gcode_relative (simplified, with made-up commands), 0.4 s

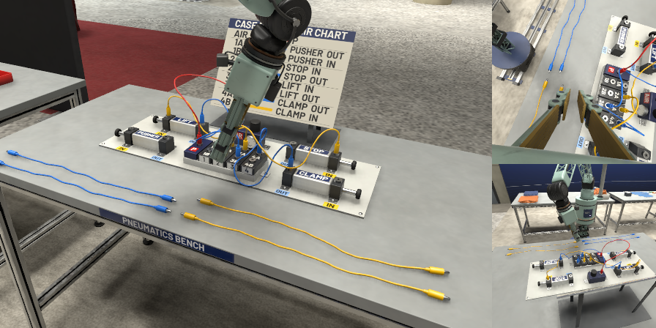R 872 -342 132, -5 35 -93, 99 16 1, 21. Camera 128 -725 567, 80 34 -49, 41 -91 3

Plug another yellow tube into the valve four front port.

G91 G1 X-28.9 Y-40.6 Z-23.1 A14.9 B2.0 C-4.2 S21.2
